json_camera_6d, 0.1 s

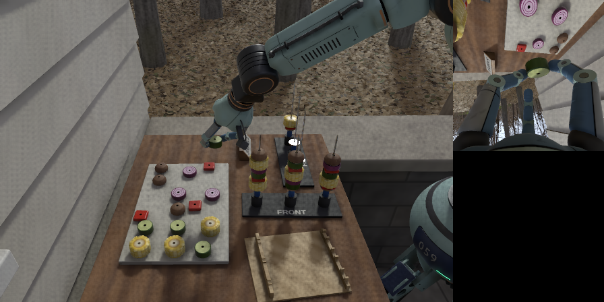R -17 -40 878, -30 46 83, -90 -42 -9, 44, tips 0 -9 147, 37 22 147, -33 19 147. Base. Camera 656, -1 -82 -57
{"arm": {"position": [-0.017, -0.040, 0.878], "rotation": [-0.310, 0.779, -0.545, -0.901, -0.424, -0.094], "gripper": 0.044, "thumb": [0.000, -0.009, 0.147], "index": [0.037, 0.022, 0.147], "middle": [-0.033, 0.019, 0.147]}, "base": [0.000, 0.000, 0.000]}

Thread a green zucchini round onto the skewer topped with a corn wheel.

{"arm": {"position": [0.012, -0.093, 0.895], "rotation": [-0.244, 0.798, -0.551, -0.912, -0.382, -0.148], "gripper": 0.029, "thumb": [0.000, -0.008, 0.147], "index": [0.032, 0.019, 0.146], "middle": [-0.033, 0.019, 0.147]}, "base": [0.000, 0.000, 0.000]}
